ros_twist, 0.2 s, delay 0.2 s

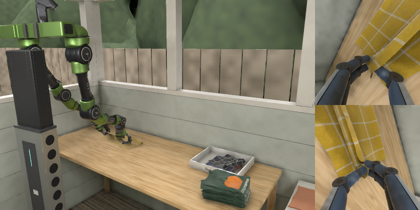R 544 -212 849, 65 -14 -74, 62 -47 63, 0, tips 0 -6 146, 12 1 147, -12 4 148. L 657 100 845, 75 -13 -65, -65 -35 -67, 0, tips 0 8 146, 12 -2 147, -12 -4 148. Base. Camera -1069 -1408 1659, 84 48 -25, 49 -87 -2

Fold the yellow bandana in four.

right_twist: {linear: {x: -0.035, y: 0.012, z: -0.016}, angular: {x: -0.01, y: 0.01, z: 0.02}}
right_gripper: {position: 0.000}
right_thumb: {thumb_x: 0.000, thumb_y: 0.000, thumb_z: 0.000}
right_index: {index_x: 0.000, index_y: 0.000, index_z: 0.000}
right_middle: {middle_x: 0.000, middle_y: 0.000, middle_z: 0.000}
left_twist: {linear: {x: -0.036, y: 0.010, z: -0.014}, angular: {x: 0.07, y: 0.07, z: -0.02}}
left_gripper: {position: 0.000}
left_thumb: {thumb_x: 0.000, thumb_y: 0.000, thumb_z: 0.000}
left_index: {index_x: 0.000, index_y: 0.000, index_z: 0.000}
left_middle: {middle_x: 0.000, middle_y: 0.000, middle_z: 0.000}
cmd_vel: {linear: {x: 0.000, y: 0.000}, angular: {z: 0.00}}
